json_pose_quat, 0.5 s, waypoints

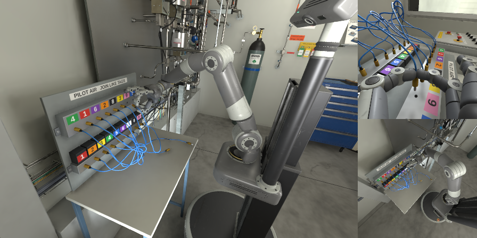R 607 136 1024, 13 93 -33, -3 34 94, 0, tips 0 -14 158, 30 94 176, 0 7 160, -30 95 176. Camera 97 750 1353, 36 -82 -45, -90 -43 6
{"arm": {"position": [0.607, 0.136, 1.024], "rotation": [0.062, 0.024, 0.817, 0.573], "gripper": 0.000, "thumb": [0.000, -0.014, 0.158], "index": [0.030, 0.094, 0.176], "middle": [0.000, 0.007, 0.160], "ring": [-0.030, 0.095, 0.176]}}

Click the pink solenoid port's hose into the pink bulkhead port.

{"arm": {"position": [0.616, 0.137, 1.025], "rotation": [0.067, 0.029, 0.816, 0.574], "gripper": 0.001, "thumb": [0.000, -0.009, 0.156], "middle": [0.000, -0.001, 0.156], "ring": [-0.030, 0.094, 0.177]}}
